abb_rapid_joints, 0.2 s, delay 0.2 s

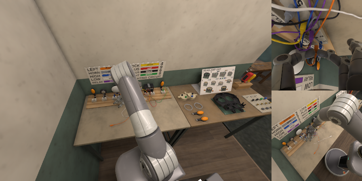R joints -6 53 -27 102 -71 -59 -27, 706 -23 87, 44 44 -78, -72 69 -1, 4, tips 0 -17 159, 30 94 176, 0 11 160, -30 94 176. Torso joints 868. Base. Camera 14 123 890, 64 -29 -71, -41 -91 0
MoveAbsJ [-5.9,53.0,-27.2,101.8,-71.0,-58.8,-27.4], vmax, fine, tool0;
g_MoveTo 3.9;
Set_thumb [0.0,-16.7,159.1];
Set_index [30.3,94.5,176.2];
Set_middle [0.0,10.5,160.4];
Set_ring [-30.3,94.5,175.8];
Set_torso [867.9];
Set_base [0.0,0.0,0.0];

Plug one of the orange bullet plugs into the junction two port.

MoveAbsJ [-5.8,53.1,-27.1,102.2,-70.1,-58.7,-28.5], vmax, fine, tool0;
g_MoveTo 0.0;
Set_thumb [0.0,-6.2,153.7];
Set_index [30.3,91.5,177.7];
Set_middle [0.0,-3.5,153.0];
Set_ring [-30.3,91.5,177.3];
